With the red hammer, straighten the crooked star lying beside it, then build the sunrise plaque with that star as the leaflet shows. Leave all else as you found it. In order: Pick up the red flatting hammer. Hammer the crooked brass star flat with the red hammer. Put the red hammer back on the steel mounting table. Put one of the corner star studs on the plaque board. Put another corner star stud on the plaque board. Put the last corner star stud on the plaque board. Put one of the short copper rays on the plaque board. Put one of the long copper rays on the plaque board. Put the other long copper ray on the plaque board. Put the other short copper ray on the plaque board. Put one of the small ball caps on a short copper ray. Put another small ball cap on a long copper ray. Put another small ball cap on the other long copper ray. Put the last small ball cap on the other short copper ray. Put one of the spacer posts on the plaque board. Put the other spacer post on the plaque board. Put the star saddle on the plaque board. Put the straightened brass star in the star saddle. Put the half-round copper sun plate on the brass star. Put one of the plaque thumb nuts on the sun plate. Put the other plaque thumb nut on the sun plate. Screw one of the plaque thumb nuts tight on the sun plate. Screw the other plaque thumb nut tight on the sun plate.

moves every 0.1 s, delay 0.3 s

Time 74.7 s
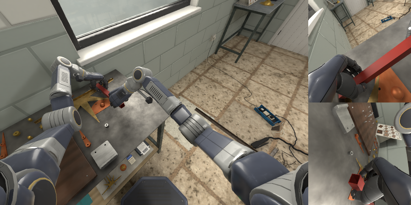C553 R447637348466587536428500431017t515519625i516558626m507543574r490541566l479539559e533606296 L417642380511599488428500431019t516470624i521436625m504436625r488436621l472438609e417597299 E500553

Rt503538488i506471483l501500497
Rt503537488i506470483m500500497r500500497l501500497
Rt504536487i507468482m500500497r500500497l501501498 L502496498
Rm500500497l501501498 L502487499503500503500
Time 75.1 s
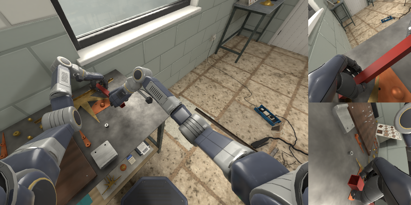C553 R447637348466587536428500431013t515521624i516555625m507543572r490541564l479539558e533606296 L417642379511599488428500431019t516470624i521436625m504436625r488436621l472438609e417597299 E500553

R502498499m500500497r500500497l500500498 L502474499507500507500
R503498499m500500497l500500498 L505462497511499510500
R504498499t504535488m500500497r500501497l500500498 L508452494512499511500
R504499500 L513448491514500513500
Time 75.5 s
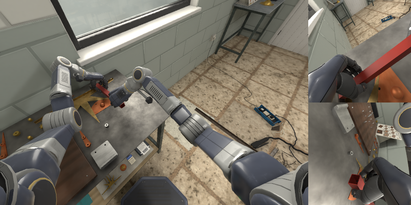C553 R447636348466587536428500431012t515522624i516555625m507544569r490541561l479540555e533606296 L417640379508599491428500431019t516470624i521436625m504436625r488436621l472438609e418600297 E500553

R504499501500499500500m500500497r500501498l500501498 L518447487515500514500
R505499501 L523450482515499514500
R505498501 L527452478515499515500e506513489
R504498500500499500500m500501499r500501499l500501499 L529459475514499514500
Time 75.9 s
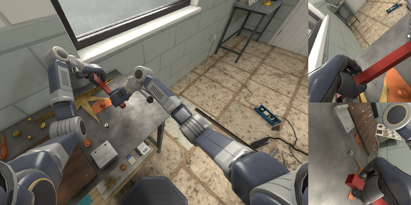C553 R448636348465587536428500431012t515522624i516555625m507544565r490541558l479540553e533606296 L419621378490599511428500431019t516470624i521436625m504436625r488437621l473438609e422608292 E500553

R503498500 L529466474513499513500
R503498501 L527474476511500511500
L523483480509500509500t500474490i499514495m500506498r500502500l500501500
L514491487506500505500t500489497i500506498m500502499r500501500
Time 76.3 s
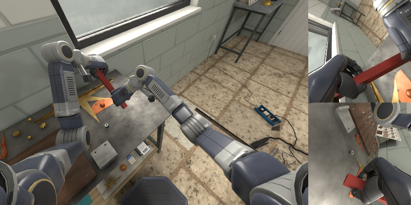C553 R449636349465587536429500429013t515522624i516555625m507544563r490542557l478541551e534606297 L429603369468589532429500429019t516470624i521436625m504436625r488437621l473438609e425614287 E500553

L507495493t500501500i500499500m500499500r500499500l500499500
Lt501502500i500498500m500498500r500498500l500498500
R500498500 Lt501503500i500497500m500497500r500497500l500497500
Lt500508500i500493500m500493500r500493500l500490500
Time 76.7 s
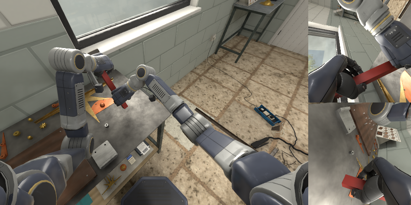C553 R450636349464586536430501429013t516521625i516555625m507545563r490542556l479542550e534606297 L436598364459581542429501430020t515471624i521435625m504435625r488436621l472437609e427617284 E500553

Lt500511500i500490500m500490500r500490500l500488500
Lr500491500l500488500
Lt500505500
hold
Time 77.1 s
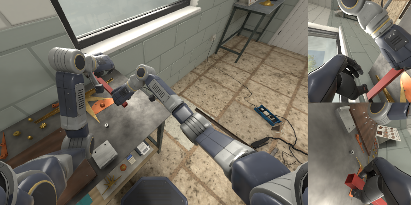C553 R450636350465587535429500429013t515522625i516555625m507545563r490542556l478542551e534606297 L437597363459581542429501430031t515476624i521430625m504430625r488431621l473430609e427617285 E500553

hold
hold
hold
L496507504497499497500
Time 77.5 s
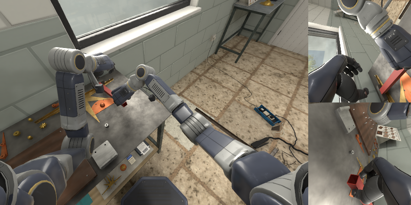C553 R450636350465587536429500429013t514522625i516555625m507545563r490542556l478542551e534606297 L436597363459581542429500430044t515483624i521423625m504424625r488424621l473421609e427617285 E500553

L490516511493499494500
L484526518489499490500
L479534522486499486500
L477538524485499484500
Rt506536487i507469483r499501499 L477539524485499484500
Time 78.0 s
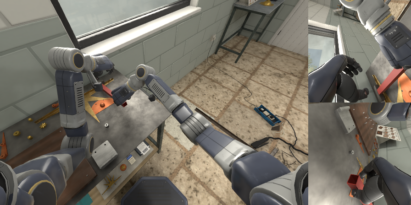C553 R450636350465587536429500429013t514522625i516555625m507545563r490542556l478542551e533606297 L433602367464587535430500429044t515483624i521423625m504424625r488424621l473421609e426616286 E500553

L479540522485499484500
L481541519485499485500
L487541513487499486500
L493539507489499487500
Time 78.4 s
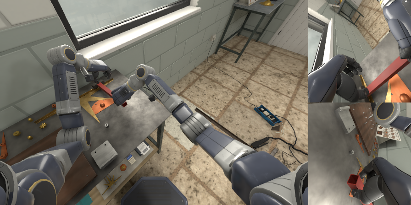C553 R450636350465587536429500429013t515522625i516555625m507545563r490543556l478542551e534606297 L424620377486598512431499428044t515483624i521423625m504424625r488424621l473421609e422609291 E500553

L497532502491500490500
L499522500494500494500t500496500i500503500m500503500r500503500l500502500
L500510500497500497500t500488500i500511500m500511500r500511500l500511500
L501502499t500488500i500512500m500511500r500511500l500511500
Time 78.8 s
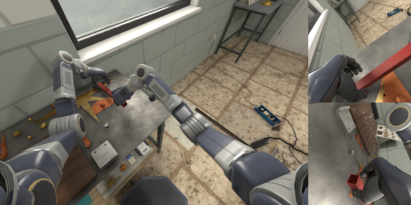C553 R450636350465587536429500429013t515522624i516555625m507545563r489543556l478542551e534606297 L420638381507599492431499427044t515483624i521423625m504424625r488424621l473421609e419600297 E500553

Lt500489500i500512500m500512500r500512500l500511500
Lt500491500i500505500m500505500r500504500l500505500
Lt500496498i499503499m500501499r500501500l500504500
Lt502482494i499508497m500503498r500503499
